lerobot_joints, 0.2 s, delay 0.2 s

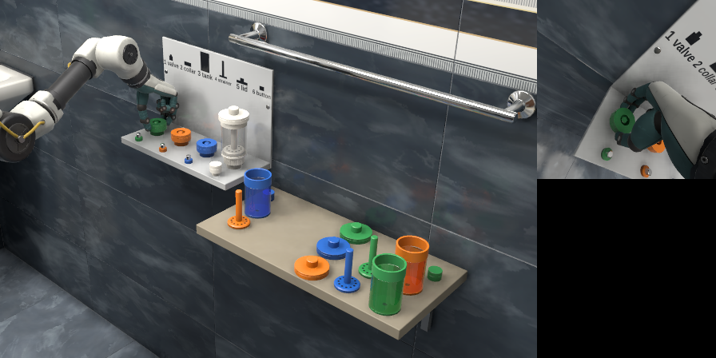R joints 29 7 85 -2 -76 15, 590 -307 90, 0 1 -100, 96 -27 0, 39, tips 12 20 124, 24 73 125, 6 74 125, -10 40 59, -21 40 53. Torso joints 357. Base. Camera -701 -1249 760, 79 39 -46, 45 -89 2
{"j1.pos": 29.2, "j2.pos": 7.3, "j3.pos": 84.7, "j4.pos": -2.2, "j5.pos": -76.3, "j6.pos": 14.5, "grip.pos": 40, "thumb_x.pos": 12.3, "thumb_y.pos": 19.5, "thumb_z.pos": 124.3, "index_x.pos": 24.2, "index_y.pos": 72.8, "index_z.pos": 125.5, "middle_x.pos": 6.2, "middle_y.pos": 73.9, "middle_z.pos": 125.4, "ring_x.pos": -9.8, "ring_y.pos": 40.0, "ring_z.pos": 58.9, "little_x.pos": -21.4, "little_y.pos": 40.2, "little_z.pos": 53.5, "t1.pos": 356.9, "forward.pos": 0.0, "left.pos": 0.0, "turn_left.pos": 0.0}

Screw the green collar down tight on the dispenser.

{"j1.pos": 33.9, "j2.pos": -0.5, "j3.pos": 73.7, "j4.pos": -29.4, "j5.pos": -81.8, "j6.pos": 50.1, "grip.pos": 24, "thumb_x.pos": 19.0, "thumb_y.pos": 30.7, "thumb_z.pos": 122.7, "index_x.pos": 22.8, "index_y.pos": 67.2, "index_z.pos": 124.5, "middle_x.pos": 6.2, "middle_y.pos": 67.8, "middle_z.pos": 123.8, "ring_x.pos": -9.7, "ring_y.pos": 41.4, "ring_z.pos": 56.7, "little_x.pos": -21.4, "little_y.pos": 41.4, "little_z.pos": 51.2, "t1.pos": 357.0, "forward.pos": 0.0, "left.pos": 0.1, "turn_left.pos": 0.0}
